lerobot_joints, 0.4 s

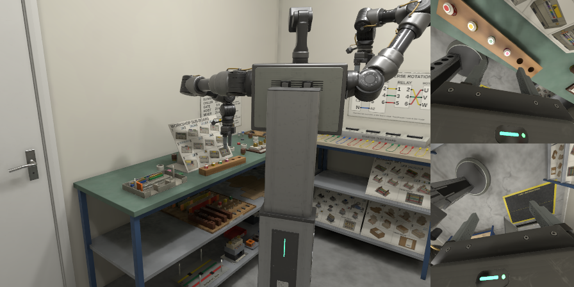R joints -30 147 61 115 -78 47 100, 418 -259 533, 0 0 -100, 90 -44 0, 110. L joints 82 63 -102 111 -74 -10 45, 420 424 138, 0 0 -100, 100 -5 0, 66. Torso joints 900. Base. Camera -1343 -135 635, 91 33 -25, 34 -94 -1
{"right_j1.pos": -29.8, "right_j2.pos": 146.6, "right_j3.pos": 61.0, "right_j4.pos": 115.1, "right_j5.pos": -77.5, "right_j6.pos": 47.1, "right_j7.pos": 99.8, "right_grip.pos": 100, "left_j1.pos": 82.3, "left_j2.pos": 63.0, "left_j3.pos": -101.9, "left_j4.pos": 111.3, "left_j5.pos": -73.9, "left_j6.pos": -9.9, "left_j7.pos": 44.7, "left_grip.pos": 60, "t1.pos": 900.1, "forward.pos": 0.0, "left.pos": 0.0, "turn_left.pos": 0.0}

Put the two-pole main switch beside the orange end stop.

{"right_j1.pos": -29.9, "right_j2.pos": 146.6, "right_j3.pos": 60.8, "right_j4.pos": 114.9, "right_j5.pos": -77.6, "right_j6.pos": 47.1, "right_j7.pos": 99.5, "right_grip.pos": 100, "left_j1.pos": 82.3, "left_j2.pos": 62.7, "left_j3.pos": -101.9, "left_j4.pos": 111.1, "left_j5.pos": -74.0, "left_j6.pos": -9.9, "left_j7.pos": 44.8, "left_grip.pos": 60, "t1.pos": 900.1, "forward.pos": 108.7, "left.pos": -3.1, "turn_left.pos": -3.6}
